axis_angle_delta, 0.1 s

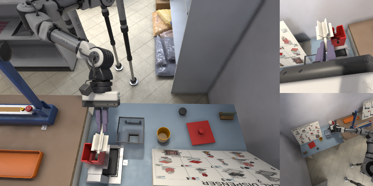R 817 -366 1013, 62 -51 -59, -63 -77 0, 6. Base. Camera 1046 -357 1525, -43 28 -86, 61 79 -5

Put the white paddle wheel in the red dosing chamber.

position: -0.1 -0.3 -0.1; rotation: -0.20 0.98 0.00 0.5; gripper: 0.0
base: 0.0 0.0 0.0
